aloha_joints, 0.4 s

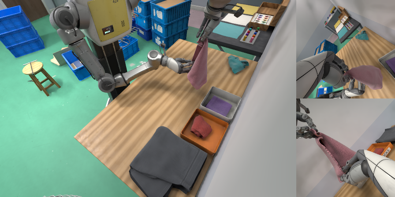R joints 25 0 -64 92 -51 -51 156, 554 231 1026, 45 88 -14, 89 -45 0, 0, tips 17 41 135, 26 53 135, 7 54 136, -11 51 132. L joints 122 49 -115 93 132 -98 157, 597 208 1209, -17 -27 -95, 38 -90 19, 2, tips 18 -45 132, 25 -63 135, 7 -64 135, -11 -59 132. Torso joints 803. Base. Camera 955 -396 1601, -51 36 -78, 64 76 -7
[2.126, 0.848, -2.001, 1.624, 2.299, -1.703, 2.746, 0.01, 0.018, -0.045, 0.132, 0.025, -0.063, 0.135, 0.007, -0.064, 0.135, -0.011, -0.059, 0.132, 0.432, 0.004, -1.115, 1.609, -0.883, -0.885, 2.720, 0.00, 0.017, 0.041, 0.135, 0.026, 0.053, 0.135, 0.007, 0.054, 0.136, -0.011, 0.051, 0.132, 0.803, 0.000, 0.000, 0.000]

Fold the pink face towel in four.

[2.135, 0.859, -1.999, 1.708, 2.144, -1.680, 2.610, 0.00, 0.018, -0.055, 0.128, 0.024, -0.055, 0.132, 0.007, -0.060, 0.133, -0.011, -0.060, 0.132, 0.482, 0.122, -1.146, 1.863, -0.586, -1.025, 2.445, 0.00, 0.020, 0.062, 0.128, 0.023, 0.043, 0.131, 0.006, 0.046, 0.132, -0.011, 0.051, 0.132, 0.803, 0.000, 0.000, 0.000]
